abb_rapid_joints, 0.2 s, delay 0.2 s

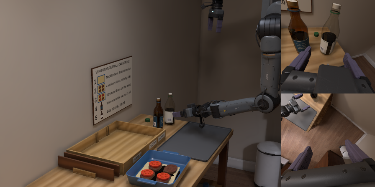R joints 153 44 -136 111 -76 37 -80, 446 -300 565, 6 2 -100, 71 -70 3, 94. L joints -6 -7 -15 79 -7 -6 -11, 529 4 99, 85 -40 -34, -43 -90 0, 94. Torso joints 730. Base. Camera -175 1927 790, 43 -86 -27, -89 -45 0
T_ROB_R: MoveAbsJ [153.1,44.2,-136.4,111.3,-75.6,37.2,-80.3], vmax, fine, tool0;
T_ROB_R: g_MoveTo 94.0;
T_ROB_L: MoveAbsJ [-6.5,-6.6,-15.3,78.8,-7.2,-5.8,-10.6], vmax, fine, tool0;
T_ROB_L: g_MoveTo 94.0;
Set_torso [730.4];
Set_base [0.0,0.0,0.0];

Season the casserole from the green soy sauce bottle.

T_ROB_R: MoveAbsJ [153.2,44.2,-136.5,111.2,-75.7,37.2,-80.4], vmax, fine, tool0;
T_ROB_L: MoveAbsJ [-2.9,-0.6,-24.8,77.5,0.1,-5.2,-1.9], vmax, fine, tool0;
Set_base [0.1,0.0,0.0];
